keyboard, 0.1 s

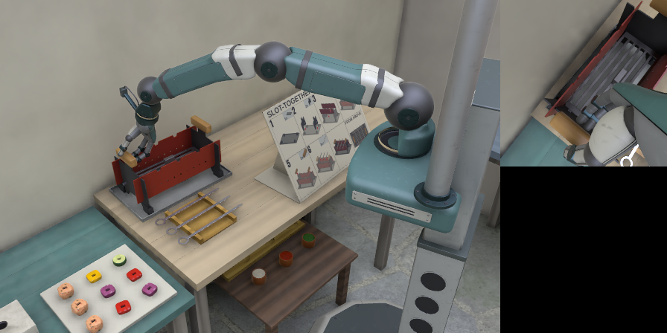R -384 865 1265, -68 66 -33, 43 71 55, 35, tips 15 22 125, 21 72 125, 4 72 125. Base. Camera 1042, -1 59 81, 100 2 0

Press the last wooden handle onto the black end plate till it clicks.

-
